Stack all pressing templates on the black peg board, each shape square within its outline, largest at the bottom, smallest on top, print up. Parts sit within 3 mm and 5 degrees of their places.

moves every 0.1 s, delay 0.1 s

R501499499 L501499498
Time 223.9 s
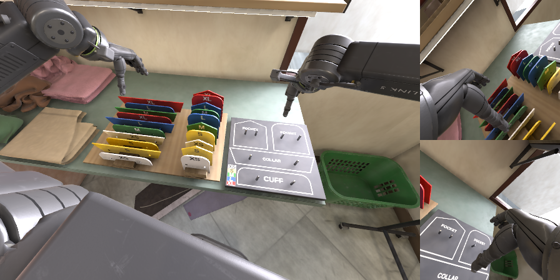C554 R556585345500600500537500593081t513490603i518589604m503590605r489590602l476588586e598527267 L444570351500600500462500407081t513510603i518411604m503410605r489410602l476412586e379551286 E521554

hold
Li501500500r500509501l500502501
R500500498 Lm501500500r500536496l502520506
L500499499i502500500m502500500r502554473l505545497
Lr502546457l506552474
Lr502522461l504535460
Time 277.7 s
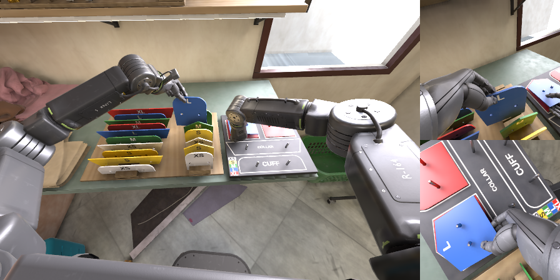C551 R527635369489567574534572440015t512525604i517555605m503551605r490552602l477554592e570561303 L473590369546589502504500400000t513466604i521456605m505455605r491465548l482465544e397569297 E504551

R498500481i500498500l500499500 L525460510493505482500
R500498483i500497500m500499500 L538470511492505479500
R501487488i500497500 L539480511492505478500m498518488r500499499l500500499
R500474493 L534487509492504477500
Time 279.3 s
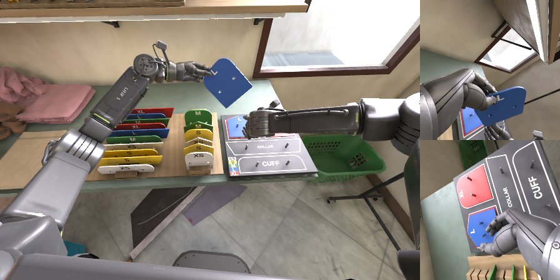C551 R535615364468531590553584489024t512521604i517558605m504557605r490558602l477560592e591550293 L498574379595511470473475407000t513466604i521456605m505456605r491464547l482465542e418584304 E504551

R510491499521488494500 L506504502495502486500
R508490498521488494500 L504502501496501490500
R508489498521488494500
R506488497522488494500 L501500499499500497500
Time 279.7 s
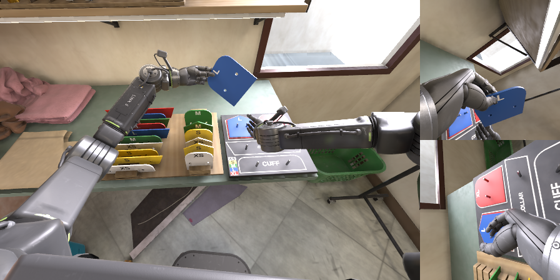C551 R538611364456510589558579520024t512521604i517558605m504557605r490558602l477560592e598554288 L500575380594492467466474410000t513466604i521456605m505456605r491464547l482465542e424589304 E504551

R505488497522488493500
R504487496522489493500 L500499498
R503486496522490492500
R503485496522490492500
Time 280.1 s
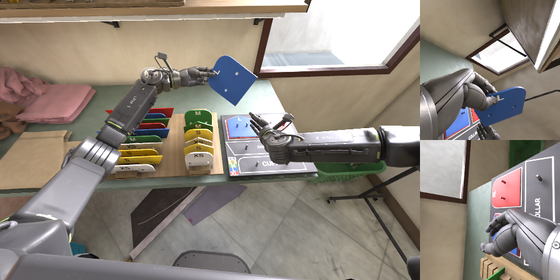C551 R539608364446496584560568542024t512521604i517558605m504557605r490558602l477560592e602557285 L501575380594490467466474410000t513466604i521456605m505456605r491464547l482465542e425589304 E504551

R502485496522490492500
R501485496522490492500
R500485495522490493500
R500483496522490493500
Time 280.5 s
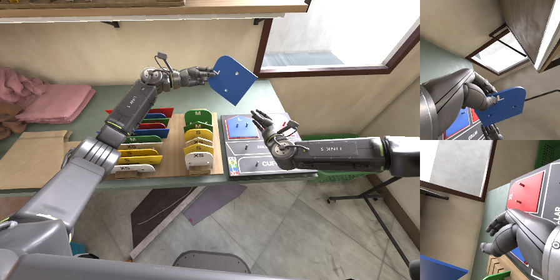C551 R540602362434480573559547566024t512521604i517558605m504557605r490558602l477560592e605562281 L501575380594490467466474410000t513466604i521456605m505456605r491464547l482465542e424589304 E504551

R499483496522490492500e501504498
R498482497522490492500
R495482498521490492500
R493481500520491493500
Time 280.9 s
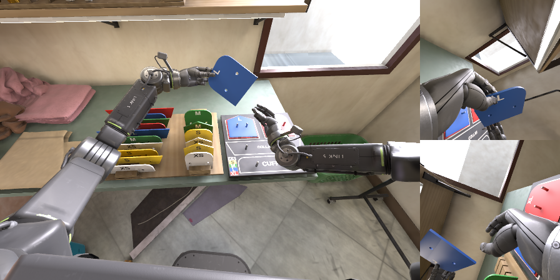C551 R539596361425471559554523581024t512521604i517558605m504557605r490558602l477560592e605563280 L501575380594490467466474410000t513466604i521456605m505456605r491464547l482465542e424589304 E504551

R489482502517492494500
R487484503513494495500
R489489503508496497500
hold
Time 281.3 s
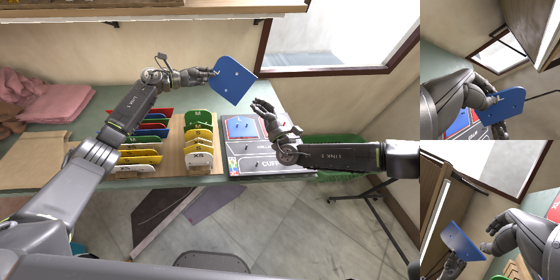C551 R536591362418467546548504588024t512521604i517558605m504557605r490558602l477560592e603563282 L501575380594490467466474410000t513466604i521456605m505456605r491464547l482465542e424589304 E504551

R497497500
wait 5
R499499499
hold
hold
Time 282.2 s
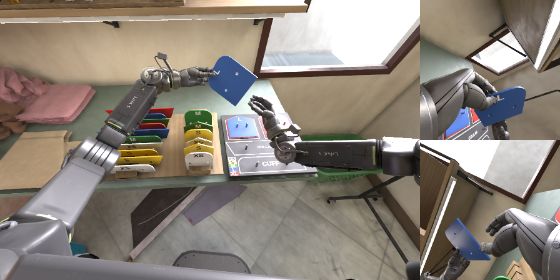C551 R534590362417466545547502588024t512521604i517558605m504557605r490558602l477560592e603563283 L501575380594490467466474410000t513466604i521456605m505456605r491464547l482465542e424589304 E504551

R495499499502503500500
R489498499503505499500
R479496502504506499500
R472493507503506499500e478506518 Lt508465478i494521488
R469490511503505499500e475503520
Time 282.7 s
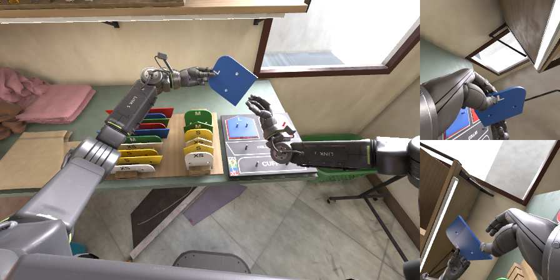C551 R532590363419466547550499586024t512521604i517558605m504557605r490558602l477560592e601564284 L501575380594490467466474410000t513466604i521456605m505456605r491464547l482465542e424589304 E504551

R470489513t500504500i500498500m500497500r500497500l499497500e476499519
R475489512t500506500i500496500m500495500r500495500l499495500
R480490510m500495500
R487493506t500505500i500496500m500494500r500495500l500495500 Lt507465478m498516490
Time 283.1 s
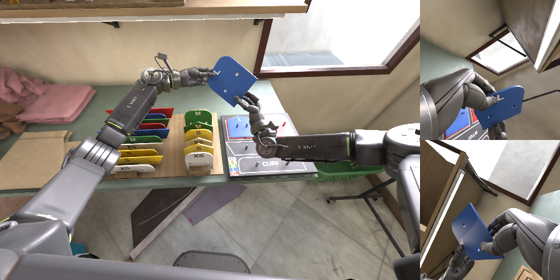C551 R521586367420465549554497584017t512525604i517555605m504554606r490555602l477556592e593565291 L501575380594490467466474410000t513466604i519456606m505456604r491464547l482465542e425589304 E504551

Rt500504500i500496500m500494500r500495500l500495500
Rt500504500i500496500m500494500r500495500l500495500
Rt500504500i500496500m500494499r500495500l500495500
Rt500504500i500496500m500494499r500495500l500495500
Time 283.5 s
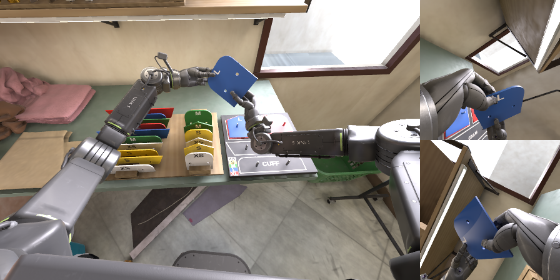C551 R519585369420465550554497584008t512529604i517551605m504548606r490550602l477551592e591565292 L501575380594490467466474410000t513466604i519456606m506456605r491464547l482465542e425589304 E504551

Rt500505500i500496500m500495500r500495500l500495500
Rt500500499i500495500r500495500l500495500
Rt501508497i500497499m500499499r500496500
Rt503522490i500490496m500496497r500497500
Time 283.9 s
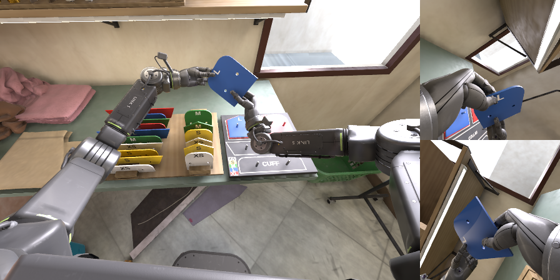C551 R519585369420465550554497584002t513531605i517547606m504543606r490544602l476545592e591564292 L501575380594490467466474410000t513466604i519456606m506456605r491464547l482465542e425589304 E504551

Rt505535480i499484491m500493494 Lt504472485i496516492m498513493
R501500499t505535478i499481490m501490494 L501500499t501490496i499506498m499505498
R503501499t504533480i498480490m501489494r500499500l500499500 L502501499t500501500i500499500m500500499
Ri498479489 Li499498500m500499500
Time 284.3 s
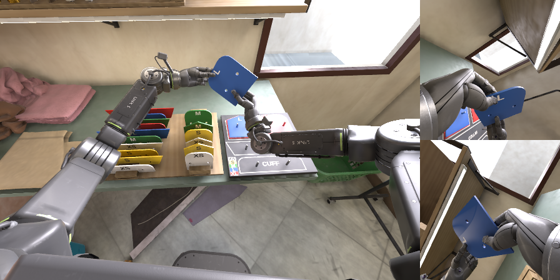C551 R519585369420465550554497584000t515536603i518548605m505544605r489542602l477543592e591565292 L501575380594490467466474410000t513467604i521456606m506456605r491464547l482465542e425589304 E504551

Rt502531481m498488493 Lt501501500i499498500m500498500
Rm497487493 Lt501501500i500498500m500498500
L498499500t500505500i500494500m500494500r500501501l500500501
L490500503t500506500i500494500m500494500r500500503
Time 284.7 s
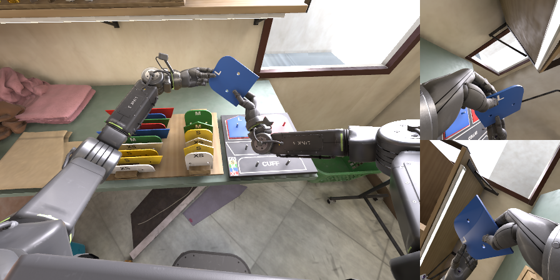C551 R520586369420465550554497584000t515536603i517548605m503543605r490541602l477543592e592565292 L501576380594490467466474410003t513470604i520453606m506454605r491464547l482465542e425589304 E504551

L480502507t500504500r500501504l500501504
L469505511501500502500t500501500r500503504l501502504
R500499499499500501500t501530481 L463508514503499505500r500502505l501501505
R502501500498501502500 L467512512506497511500r500500503l500500503
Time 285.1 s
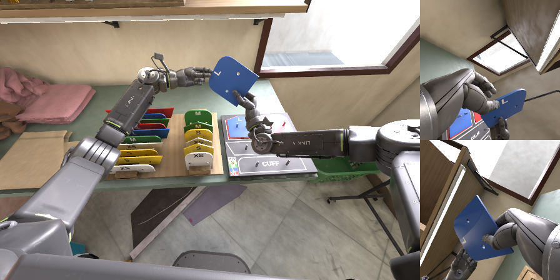C551 R520586369420465550554497584000t515536603i517548605m505544605r490541602l477543592e592565292 L496577382594490467466474410014t513474604i520448606m506448605r492465551l482466546e424588304 E504551

R506504500496502503500 L476515508508496516500r500499503l500500502
R511507500493504505500 L486517504509495519500r500500502l500500501
R515510501490506506500 L492517501510495520500
R519512502487507508500 L495517499510495521500l501500501
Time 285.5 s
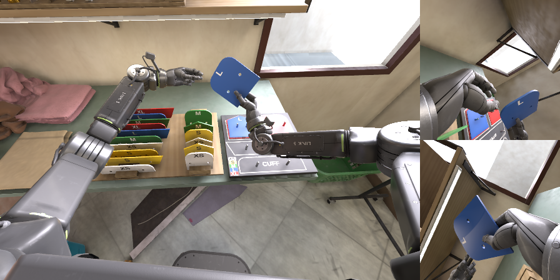C551 R522587369422465553556502583000t515536603i517548605m505544605r490541602l477543592e593565291 L487582386595507471473477407014t513474605i520448606m506448605r492466555l482467549e421585304 E504551

R521515502485508509500t500530481 L496515498510495521500
R523516502484509511500 L496513496510495521500
R523516502483509511500 L495511495510495521500
R524515503483509511500 L494509492509495521500
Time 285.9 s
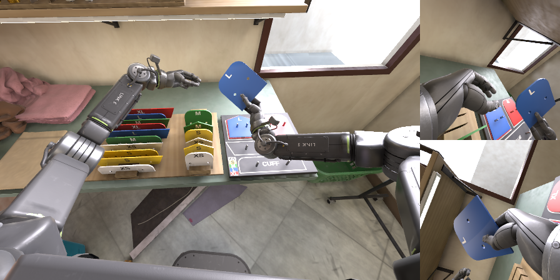C551 R528592371431467564561520576000t515536603i517548605m505544605r490541602l477543592e595566289 L486588387592532478483483403014t513474605i520448606m506448605r492466555l482467550e416584303 E504551

R524515503483509511500 L494507490508494521500
R524515502483510511500t499530482m500487492 L494505487508494522500
R524514502483510512500 L493503485507494522500
R524514502482510512500e505494497 L493503483507495522500
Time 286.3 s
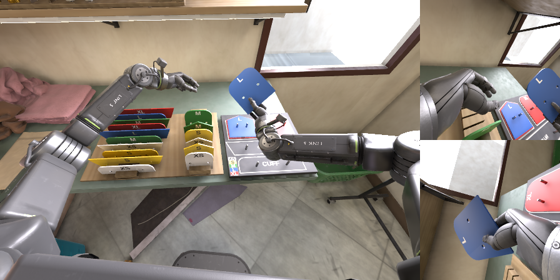C551 R538598372444473578565545562000t514536603i516548605m503544605r490541602l477543592e599566286 L483592384581558490494491401014t513474605i520448606m506448605r492466556l482467550e407579301 E504551

R524514502482510512500e505493497 L494507482506495521500
R524513502482511512500e504492498 L497517484505495519500
R524513502482511512500e505492497 L500526486504496516500
R524512502482511512500 L502529490503497511500
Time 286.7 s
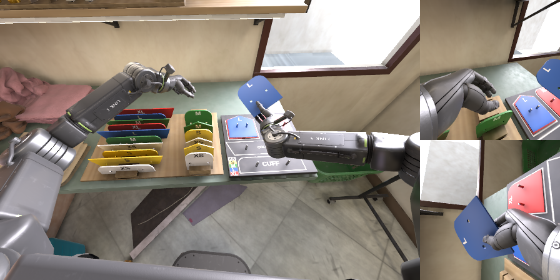C551 R545603374455482587563562546000t514536603i516548605m502543605r490541602l477543592e600564285 L481595380568574498501497400014t513474605i520448606m506448605r492466556l482467550e403577300 E504551

R524511501482511512500 L503526494502499507500
R524511500483511512500 L502516497
R523510500483511513500t499530482i500478489 L501508498
R523510500483511513500
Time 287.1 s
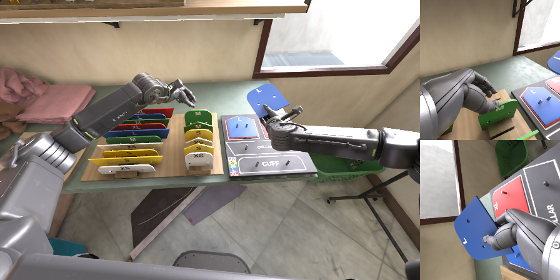C551 R554608374468495595558578524000t514536603i516548605m502543605r489541602l477543592e602562283 L481604378560580502504500400014t513474605i520448606m506448605r492466556l482467550e403579299 E504551

R522509500483511513500
R522512499483511512500
R521513499484511512500
R521518499484510512500
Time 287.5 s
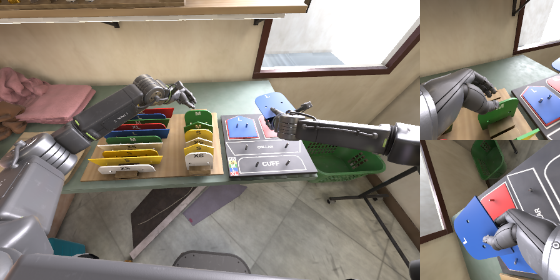C551 R561612375480509598547588501000t513536603i517548605m502543605r489541602l477543592e604559282 L481605378560580502504500400014t513474605i520448606m506448605r492466556l482467550e403579299 E504551

R520522499485510512500
R518529500487509510500
R514533499490507508500t498530482
R510531499493505505500
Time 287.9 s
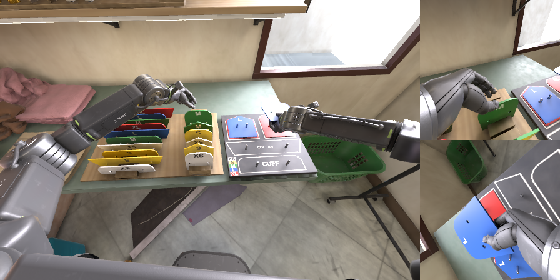C551 R568619375489524596533592481000t513536603i517548605m502543605r489541602l477543592e604559282 L481605378560580502504500400014t513474605i520448606m506448605r492466556l482467550e403579299 E504551

R505525499
R502515498
hold
hold
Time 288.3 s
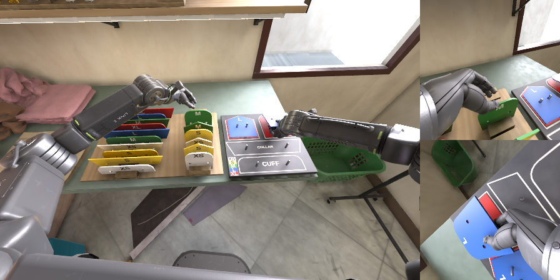C551 R571629375492529595528592474000t513536603i517548605m502543605r489541602l477543592e602563283 L481605378560580502504500400014t513474605i520448606m506448605r492466556l482467550e403579298 E504551

hold
R500499499
hold
R500499500499500498500 L501503499
R500499500499500496500t497529483m502487492r500499499 L503510499500499500500
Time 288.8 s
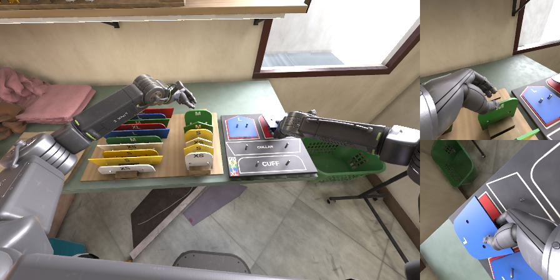C551 R571629374492529595528592474000t513536603i517548605m502543605r489541602l477543592e602563283 L481605378560580502504500400014t513474605i520448606m506448605r492466556l482467550e403579298 E504551

R500502501498500495500 L505518499
R500507501497500495500r501495497 L506522499
R499510500495501496500 L507523499t500495500i500507499m499505500
R499510499492501498500 L508520499
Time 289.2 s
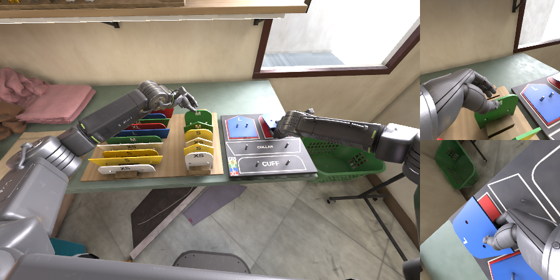C551 R571631375493532594533590471000t513535604i517547605m504543605r489540602l477543592e601563285 L483611378559580502504500400013t513474605i520448606m506448605r492466556l482467550e405582298 E504551

R500507499489500499500 L507514499t500495500
R500505500486500499500t497531481i499480489 L505508498t500495500i500505500m500505500
R500504500484500499500 Lt499495500m500505500
R499504501482500499500 Lt499500500
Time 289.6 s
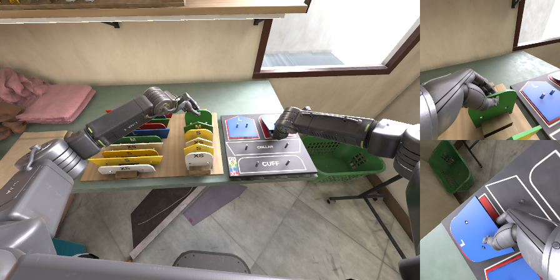C551 R571634375494546589534584458000t513535604i518547605m504543605r489540602l477543592e597562289 L485615378559580503505500400001t513469605i520455606m505454606r492466555l482467550e407584299 E504551

R500504501482500499500 Lt500492497i499504498m500503498
R499503501484500499500t497530482i498480490 Lt503477489i497510495m499509494r500500498l500500498
R499503501487500499500t497517493i499490496m500493497r501497499 Lt505465479i496516491m499514490
R500502501491500499500t500501500i500501501m500501501r500499500 Lt506463477i496518491m499516490r500500498
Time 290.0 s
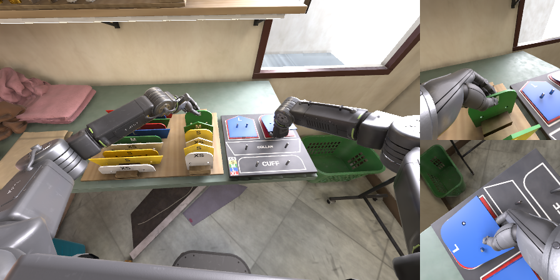C551 R571635376495559580534577446000t513533604i518546604m504543605r489541602l476543592e593562292 L485615378559580503505500400000t513467604i519456605m504456605r492466554l482467549e407584299 E504551

R500502501493500499500i500502500m500502500r500501500l500501500 L500497500r500500498l500500498
R500502501494500499500t500501499i500502500m500503499r500502500l500502500 L500489501i496518490r500500498
R500500501494500499500t499502499i500501500m500503500r500504500 L500477500r500500498l501500498
Rt499501499i500502500m500504500l501502500 L500463499m499516490r500500498l501499498
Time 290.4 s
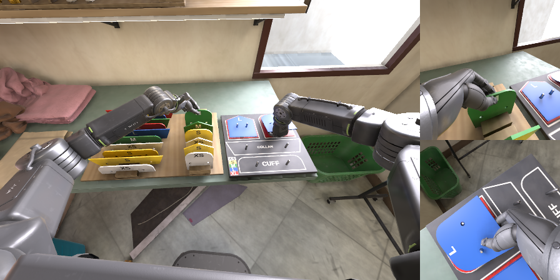C551 R571636375495565576534573440005t514530605i518550605m504545605r489542602l476545592e591562293 L485614378560580503504500400000t513466604i520456605m505456605r492466551l482467547e407584299 E504551

R499498497t499498499i500504500m500506501r500509500l500510500 L497453498
R497499492498500500500t499497499i500503500l501509499e500496500 L492446499t505465478r500500498l500500498
R496499487t498497499i500503500m499504500 L497443499500501496500
R495499482r500503500l500502500 L513445500501504491500
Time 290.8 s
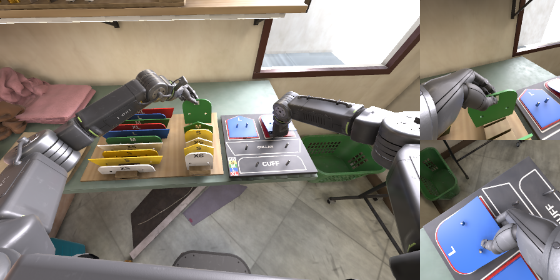C551 R571636374495567574534571438013t513527604i518555605m504551605r489551602l477553592e590561293 L483599378560580503505500400000t513466604i520456605m505456605r492466549l482466545e405578300 E504551

R495498481t500500501 L533452500501506485500i495517491r500499499l500499499
R497499480 L550461502501507481500
R498500481i500499500 L555471502499507478500
R499500481 L551480501497507476500
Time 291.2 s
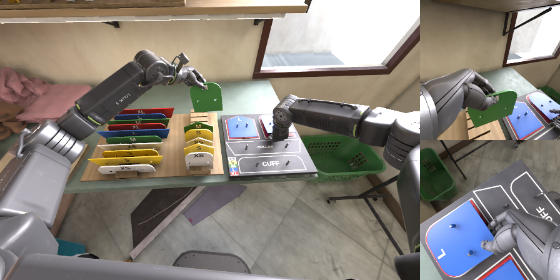C551 R569635368495567574534570438015t512527605i518556605m503552605r489552602l477554592e593559292 L495584378572570499498500400000t513466604i520456605m505456605r492465548l482466543e409574304 E504551

R499493484i500498500 L542488499495507476500i495518490r500499499l500499499
R499481490 L534493498493507476500
R499468495501499499500i500497500 L527496497491507477500
R500458497504497498500i500497500e510479493 L522499497490506477500
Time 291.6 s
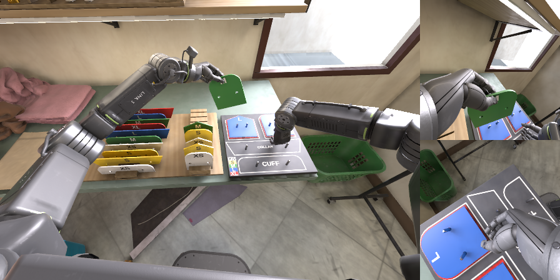C551 R569632364495567574535570438014t513527605i518555605m503552605r489552602l477554592e597558289 L509579378587548488489495401000t513466604i520456605m505456604r492465547l482465543e418578306 E504551

R501459497508494497500e512480491 L518501497489506478500
R501468496513491495500e514485488 L516503496489506478500
R501479496517489494500t500494500i500505500m500505500r500505500l500505500e515490486 L515503495488506478500
R502488495519488493500m500506500r500506500l500506500e515498486 L513503495488506479500
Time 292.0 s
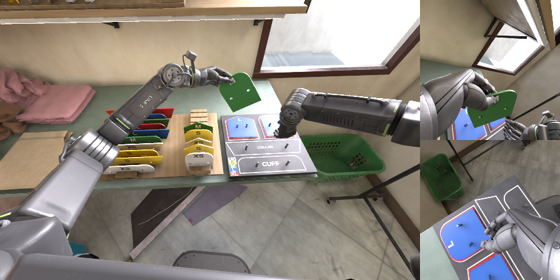C551 R569619363492558581543575450014t513526605i518553605m503553605r489553602l477555592e602551284 L516579376595520475478485404000t513466604i520456605m505456604r492465547l482465543e426586306 E504551

R502492495520488493500i500505500m500505500 L512504495487506479500
R501494495520488493500 L511505494487506479500
R501495495520488493500 L510506494488506480500
R500495494519487492500 L508505494489505482500
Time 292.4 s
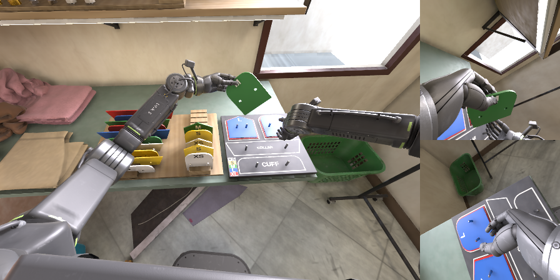C551 R570618362485542589554579471024t513521605i518557605m503558605r489558602l477560592e606552280 L520580375595496468468478408000t513466604i520456605m505456604r492465547l482465543e432592304 E504551

R499495494519487492500 L506503495491504486500
R498494494520487492500 L504502496493503489500
R497494493520487493500 L502501497495502493500
R496493493520488493500
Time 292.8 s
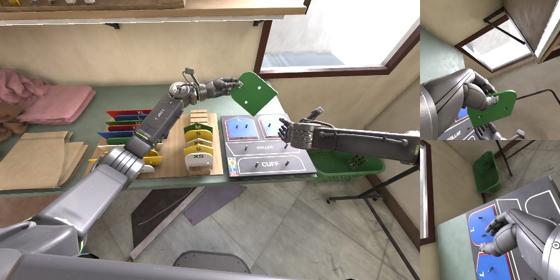C551 R569615361474522594564577500024t513521605i518558605m503558605r489558602l477560592e611556274 L522581374591477465460474412000t513466604i520456605m505456604r492465547l482465543e439597302 E504551

R495493493520488492500 L500499498499501498500
R494492493520488492500
R493491493520487492500
R493491493520487492500
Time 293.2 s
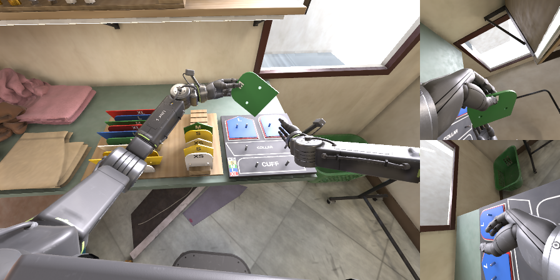C551 R567613359462504592569568525024t513521605i518558605m503558605r489558602l477560592e613560270 L522581374590476465459474413000t513466604i520456605m505456604r492465547l482465543e439597302 E504551

R492491492520487492500
R492490492520488492500
R491490492520488492500
R490490492520488491500
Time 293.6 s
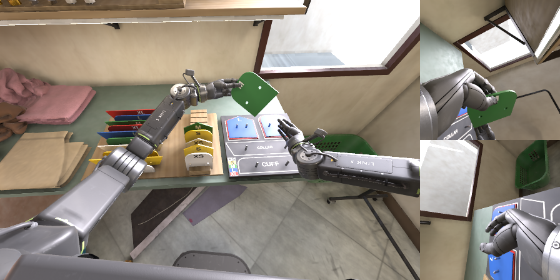C551 R564609357449488585570553549024t513521605i518558605m503558605r489558602l477560592e615564266 L522581374590476465459474413000t513466604i520456605m505456604r492465547l482465543e439597302 E504551

R489490493520488491500
R489489493520488491500
R488488494520487492500
R487488494520487492500e496506506
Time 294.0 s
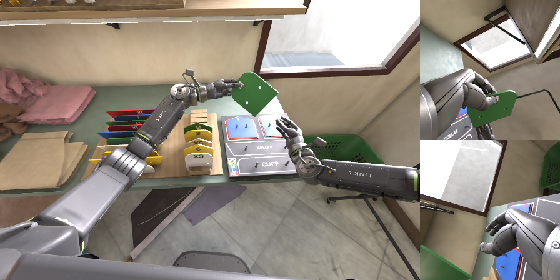C551 R561606355436477574566533568024t513521605i518558605m503558605r489558602l477560592e615567265 L522581374590476465459474413000t513466604i520456605m505456604r492465547l482465543e439597302 E504551

R485487495520488492500
R483486496520488492500
R482485499517490493500 Lt507465478r499499499
R480486502514492494500
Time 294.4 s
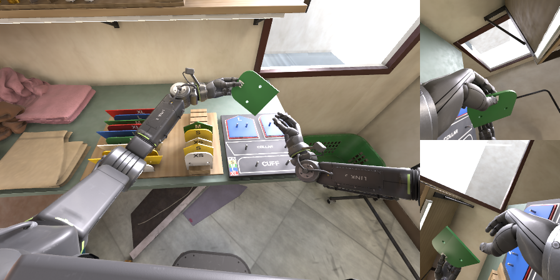C551 R555600353425469558558511581024t513521605i518558605m503558605r489558602l477560592e613568268 L522580374590476465459474413000t513466604i520456605m505456604r492464547l482465543e439597302 E504551

R482489503509494496500
hold
hold
hold
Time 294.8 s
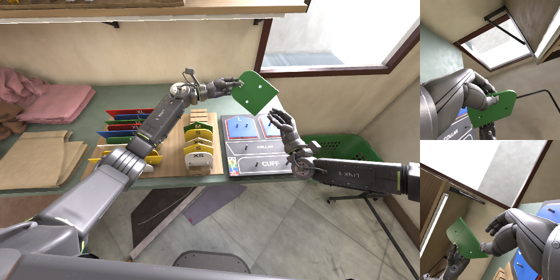C551 R551598354421467552554502584024t513521605i518558605m503558605r489558602l477560592e612568270 L522580374590476465459474413000t513466604i520456605m505456604r491464547l482464542e439597302 E504551

R499499499
hold
R498499500
R493498501501502500500
R487497504502503500500
R480494508503503500500
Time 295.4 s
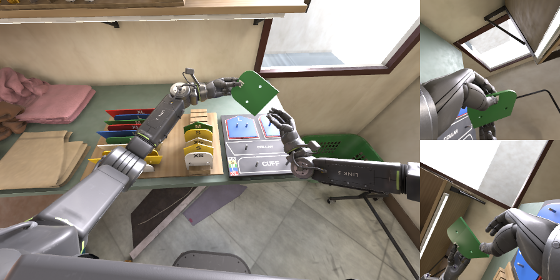C551 R550597354421467552554502584024t513521605i518558605m503558605r489558602l477560592e611568271 L522580374590476465459474413000t513466604i520456605m505456604r491464547l482464542e439597302 E504551

R475491513
R474489514
R476489514t500504500i500497500m500498500r500497500l500497500e485498519
R480490511t500507500i500495500m500495500r500494500l500495500
